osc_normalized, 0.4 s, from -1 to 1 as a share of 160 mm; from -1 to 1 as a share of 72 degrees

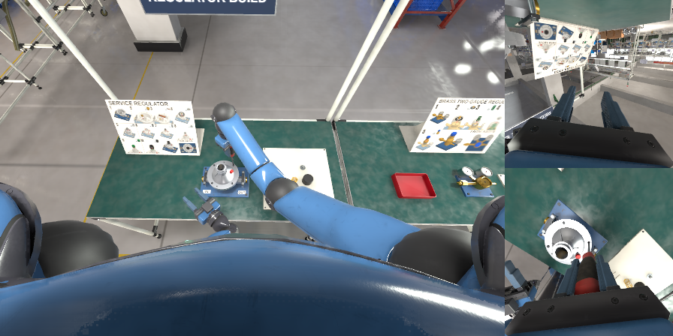R 532 102 235, 0 0 -100, 76 -65 0, 30. L 346 257 176, 65 76 3, -75 63 22, 49. Base. Camera 93 1 942, 45 1 -89, 2 -100 0

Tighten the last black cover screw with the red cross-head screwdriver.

[0.001, -0.003, 0.045, -0.005, -0.002, 0.161, 0.98, 0.000, 0.000, 0.000, 0.000, 0.000, 0.000, -0.03, 0.000, 0.000, 0.000]
